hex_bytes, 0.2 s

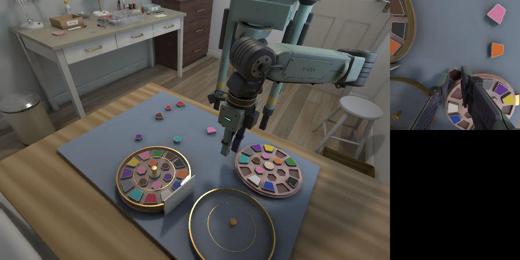R 118 396 389, -1 100 0, 66 1 75, 21. Base. Camera 1257, 4 66 75, 100 -7 0

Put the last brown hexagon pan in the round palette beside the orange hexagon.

57E94B81E7F87FF979DF5800800800
